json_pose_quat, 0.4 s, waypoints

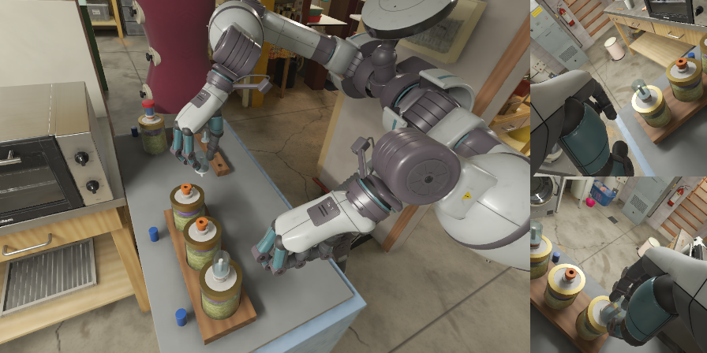R 743 222 257, -1 0 -100, 89 45 -1, 23, tips 21 34 153, 34 78 154, 9 77 154. L 619 538 252, 0 0 -100, -100 -3 0, 23, tips 24 -28 133, 25 -88 135, 9 -54 92. Camera 783 772 673, -27 -71 -64, -96 27 11
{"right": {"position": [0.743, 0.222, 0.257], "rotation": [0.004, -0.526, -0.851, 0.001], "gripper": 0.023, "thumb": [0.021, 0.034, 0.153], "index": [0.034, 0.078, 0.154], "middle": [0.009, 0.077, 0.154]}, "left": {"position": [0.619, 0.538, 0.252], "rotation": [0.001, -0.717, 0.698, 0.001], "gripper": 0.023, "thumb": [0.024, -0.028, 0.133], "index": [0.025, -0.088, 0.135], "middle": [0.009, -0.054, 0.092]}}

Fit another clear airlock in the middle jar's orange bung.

{"right": {"position": [0.753, 0.354, 0.251], "rotation": [0.005, -0.539, -0.843, 0.000], "gripper": 0.008, "thumb": [0.025, 0.063, 0.144], "index": [0.032, 0.064, 0.150], "middle": [0.008, 0.065, 0.149]}, "left": {"position": [0.618, 0.538, 0.252], "rotation": [0.001, -0.716, 0.698, 0.000], "gripper": 0.024, "thumb": [0.025, -0.028, 0.133], "middle": [0.009, -0.054, 0.093]}}
